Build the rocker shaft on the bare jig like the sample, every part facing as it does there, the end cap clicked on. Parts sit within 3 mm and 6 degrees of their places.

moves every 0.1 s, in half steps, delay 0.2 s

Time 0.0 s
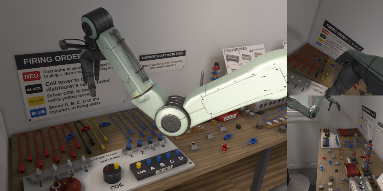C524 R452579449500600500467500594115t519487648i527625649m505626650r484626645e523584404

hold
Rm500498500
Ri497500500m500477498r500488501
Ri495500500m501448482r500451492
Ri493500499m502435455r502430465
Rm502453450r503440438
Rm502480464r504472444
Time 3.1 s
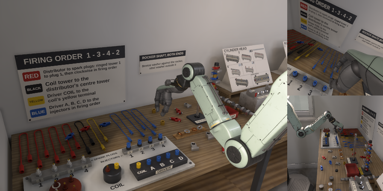C524 R525631496480597491458500591021t520528648i520583650m508552589r486548579e586620410

R578550548498498506500
R578550548499498504500
R578550548499498504500
R578550548496498505500
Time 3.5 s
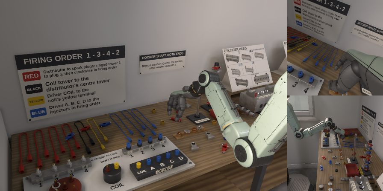C524 R542642507476596488456500590025t519525649i520587650m508552589r486548580e593620411

R580550548498498506500
R576550545498498506500
R569546541499498504500
R555536533499498502500
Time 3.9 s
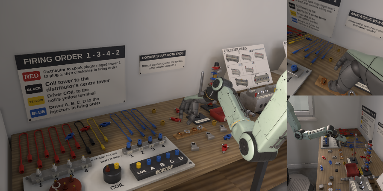C524 R559653517471595485454500589025t519525649i520587650m508552589r486548580e599618417

R539524524499500502500
R521512512
hold
R500500500
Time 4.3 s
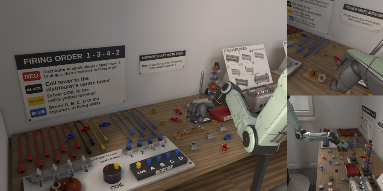C524 R568659523469594484453500588025t519525649i520587650m508552589r486548580e602616422

hold
hold
R487510488
R472520475
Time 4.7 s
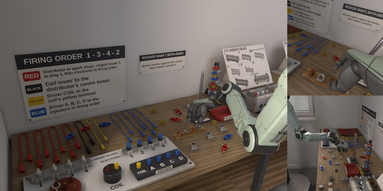C524 R568659523470594484453500588025t519525649i520587650m508552589r486548580e602616422

R467526470500498500500
R471526473t500503500i500498500
R478528481t500506500i500495500
R487528488i500495500
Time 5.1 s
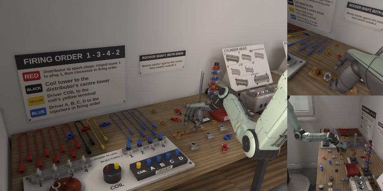C524 R562664517470594484453500588025t519526649i520587650m508552589r486548580e600619416

R493516494t500505500i501494500
Rt500504500i501494500
Rt500504500i501494500
Rt500499500i500499500
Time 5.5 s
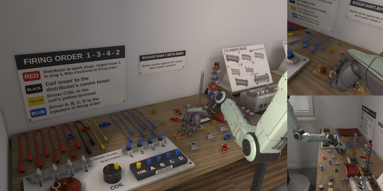C524 R560668515470594484453500588015t520532649i521580650m508552589r486548580e599619414

Rt500504499i500495499m500500499r500500499
Rt501509497i501491497m500500496r500500496
Rt501513497i501488497
Rm500500496r500500496
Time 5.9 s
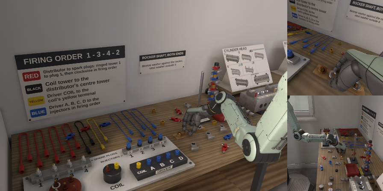C524 R560668515470594484453500588013t520533648i521578650m508552588r486548579e599619414

R502494501t501513497i502489497m500500496r500500497
R503474503t501512497m500500496r500500497
R507452506500502500500t501510498i502490498m500500496r500500497
R519436512498504499500t500501500m500500496r500501497
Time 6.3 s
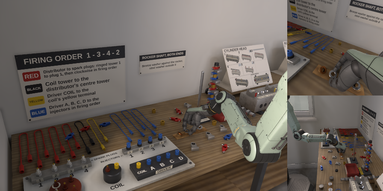C524 R561666516470594484453500588000t520542646i522569648m508552583r486548574e600619414

R534428520498506499500t500500501i500499500m500500496r500501497
R535438523500506500500t499493503i498506503m500500509r500500508
R519472512t499497502i499503502
Rt499500502i499501502
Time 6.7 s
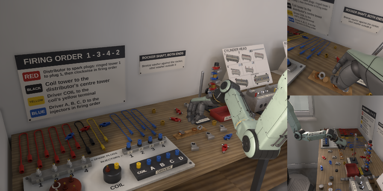C524 R566652519469594485456500590000t520543647i522568648m508552580r487549572e601618419

R498500499t500505500i501495500r500500502
R500500500t500505500
Rt500506500i501495500
R500500500t500499500i500498500
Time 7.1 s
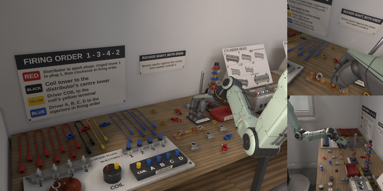C524 R567651520469594485456500590000t520544649i522568650m508553589r487548580e601618419

R496502501500494500500t500494500i499506500
R489506501500486500500t500490500i499511500
R484510504500478500500t500489500i498513500
R480512505500472500500t500489500i498512500
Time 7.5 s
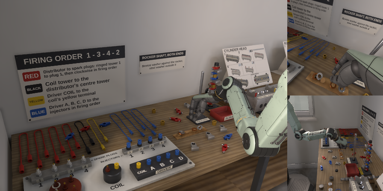C524 R566652520470594484452500588003t520540649i521571650m508553589r487548580e601617421

R477512506500468500500t500489500i498511500
R478512504500468500500t500492500i499508500
R480512505500470500500
R482510505500474500500
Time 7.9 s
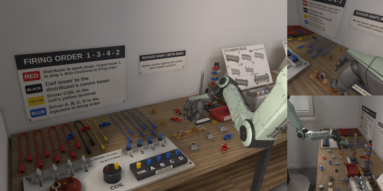C524 R562654520475594477433500574022t519527649i520585650m508553589r487548580e601613429

R484506504500480500500
R489506501500486500500
R494504498500492500500
hold
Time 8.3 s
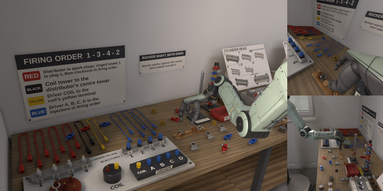C524 R559657521479594473422500562025t519526649i520587650m508553589r487548580e599609435

hold
hold
hold
R506502502497508503500
R510502501494516507500
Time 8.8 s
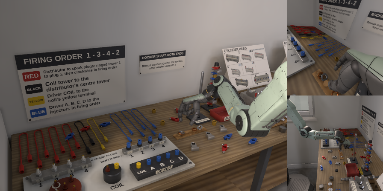C524 R558657521479594473421500561025t519526649i520587650m508553589r487548580e599609436

R514504502493522508500
R518506501491526508500
R519506499491526510500
R516506501493526510500
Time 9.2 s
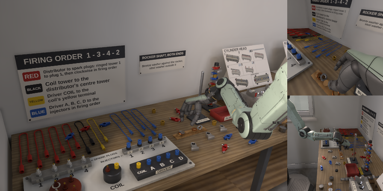C524 R561657521470591472432500573025t519526649i520587650m508553589r487548580e601611433

R515506500493524510500
R515504500493522508500
R510504501496516507500
R506504500496510505500
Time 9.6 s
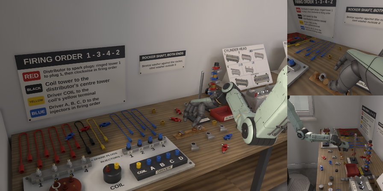C524 R564658522458587473446500584025t519526649i520587650m508553589r487548580e603613428

hold
R502500501500502500500
hold
hold
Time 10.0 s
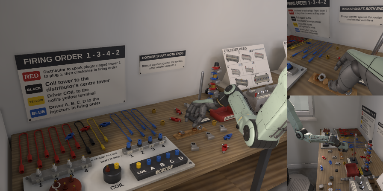C524 R565659522454585474451500587025t519526649i520587650m508553589r487548580e604614426

hold
Rt500498500i500502500
Rt500490502i499512502
Rt500477502i499524501
Rt501472500i500532498
Rt501473497i501526496
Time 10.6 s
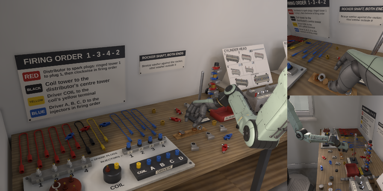C524 R565659522454585474451500587035t519520650i519594652m508553589r487548580e604614426

Rt500482497
hold
hold
hold
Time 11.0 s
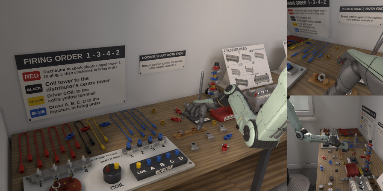C524 R565659522454585474451500587081t520489648i520624648m508553589r487548580e604614426

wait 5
R485508494503492497500t500502501i500491502
R470514487504484493500t500505501i500488502
R470514487504484493500t500509501i500486501
R478510489504488495500t500511501i500488500
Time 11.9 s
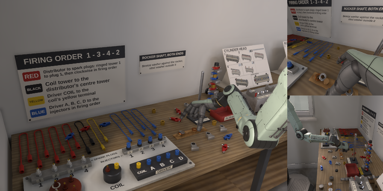C524 R562660520458587473446500584077t519489648i520617650m508553589r487548580e603614427

R490506493t500509500i500489500
R497502497501498498500t500507499i500490495
R500500500t500504498i500490489
Rt500507499i501490484
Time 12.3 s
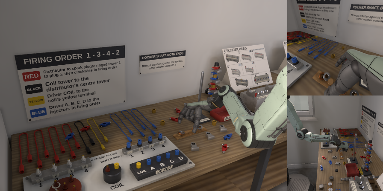C524 R559662519462588472441500581057t519501649i520601649m508553589r487548580e601614427

Rt500508499i502491485
Rt500509496i501496492
Rt501510488i501496496
Rt502512482i500498499
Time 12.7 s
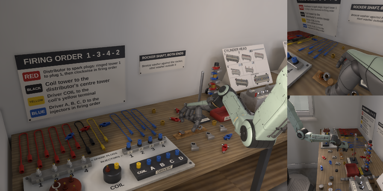C524 R559662519462588472441500581041t520511647i522589631m508553589r487548580e601614427

Rt502510485
Rt499503500i500498500
Rt499497504i500500501
Rt500501497i500500501
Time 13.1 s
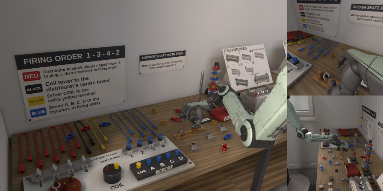C524 R559662519462588472441500581028t522523631i522587630m508553589r487548580e601614427

Ri500501500
Rt501504494
Rt500500501i500497499r500500499
Rt500498501i500500499r500500501
Rt500501500i500501500r500500501
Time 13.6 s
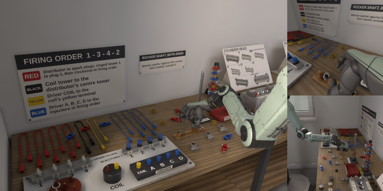C524 R559662519462588472441500581027t522523630i522586630m508553589r487548580e601614427

Ri500502500r500500501
R490512493
R477526485
R474536482
R476538483t501501499i500499500
R481534486t500505499i500496500
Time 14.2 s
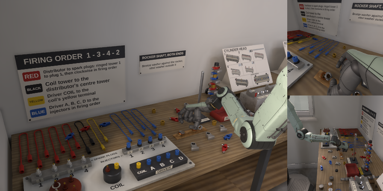C524 R556666517462588472441500581025t522526629i522588630m508553589r487548580e600615424

R488530490t500505500
R495518496i500495500
R498506499i500495500
hold
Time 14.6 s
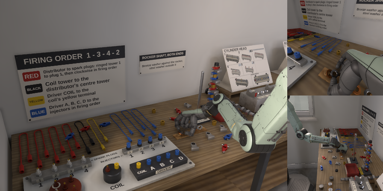C524 R552673514462588472441500581019t522530628i523584630m508553589r487548580e599616423

Rt500502500i501495500
Rt500503500i501496500
Rt500503500i501496500
Rt500504500i500501500
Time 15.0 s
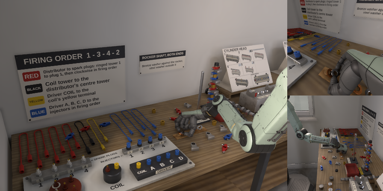C524 R552673514462588472441500581015t522531629i523578630m508553589r487548580e599616423

Rt500500499i500499499r500500499
R500502500t500502499i500496499m500500497r500500497
R500482500t500503498i501494498m500500496r500500496
R502456501t500501500i500497499
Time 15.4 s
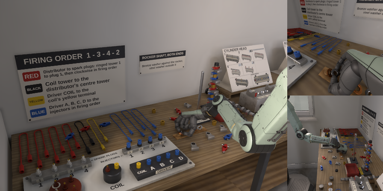C524 R552673514462588472441500581013t523533628i524578630m508553589r487548580e599616423

R508432507502502501500t500501500i500498500m500500496r500500496
R514418515502506501500t500502500m500500496
R519410520500510500500t500503499i501497500m500500496r500500497
R522406523501510498500m500500496r500501497
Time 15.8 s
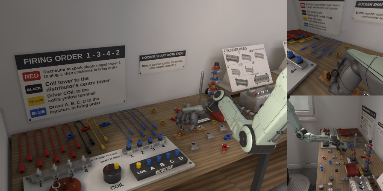C524 R554662515462589474442499582012t523533629i524576630m508553584r487548575e600616422

R524406524501510498500t500503498i501496498m500500497r500501497
R524406526501510498500t500504498m500500497r500501497
R524406526501510498500i500495498m500501497r500501497
R524406524501510498500i500496499
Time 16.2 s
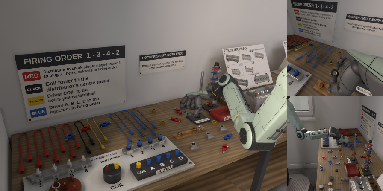C524 R559641520461589478449499586011t523534629i524575630m508553579r487549571e601614427

R524406524501512498500m500501498r500501498
R525406528501512498500
R528410533499512498500
R534416539499512498500t500503498r500501499
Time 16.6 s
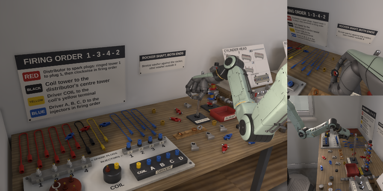C524 R564620526461590482457499590011t523534629i524575630m508554576r486551568e602609435

R542428550501512496500t499501498i500498499r500501500
R547438560504512495500i500499500m500499502r500500502
R551456567502512494500m500499504r500499503
R555472575502512494500m500499504r500499503
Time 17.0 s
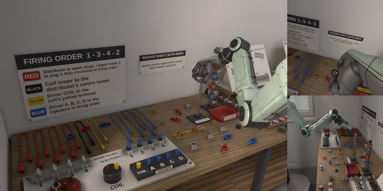C524 R572603536461591486466500594012t523534629i524575630m508554576r486552568e605599447

R553488574502512492500t500502499i500497499r500499502
R549500568504510493500i501496499
R537508551504508495500t501503499m500501499r500500499
R523508534503506497500i501495498m500501497r500501498
